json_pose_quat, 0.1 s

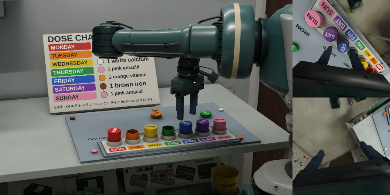R 396 -129 239, 0 0 -100, 0 100 0, 110. L 331 318 95, 1 0 -100, -79 61 -1, 55. Base. Camera -1117 334 641, 94 7 -32, 8 -100 1
{"right": {"position": [0.396, -0.129, 0.239], "rotation": [0.000, 0.000, 1.000, 0.000], "gripper": 0.110}, "left": {"position": [0.331, 0.318, 0.095], "rotation": [0.002, -0.440, 0.898, -0.003], "gripper": 0.055}, "base": [0.000, 0.000, 0.000]}

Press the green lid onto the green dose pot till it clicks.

{"left": {"position": [0.370, 0.304, 0.104], "rotation": [0.002, -0.440, 0.898, -0.002]}}
